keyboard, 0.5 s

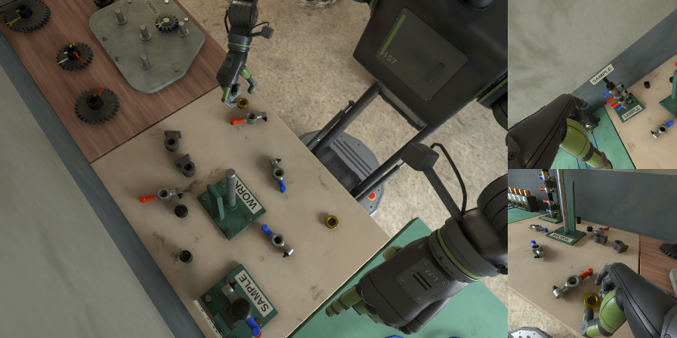R 14 773 524, 37 86 -34, -70 1 -72, 28, tips 16 17 107, 16 77 107, 6 44 74, -10 40 66, -22 39 60. L 178 464 17, 0 100 0, 78 0 62, 72, tips 15 12 123, 16 -105 124, 6 -44 74, -10 -40 66, -21 -39 60. Camera 796, 5 93 37, 100 -6 0

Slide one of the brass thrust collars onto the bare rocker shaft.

R> f22 x7 thumb 1 5 0 index 1 -5 1 L> x1
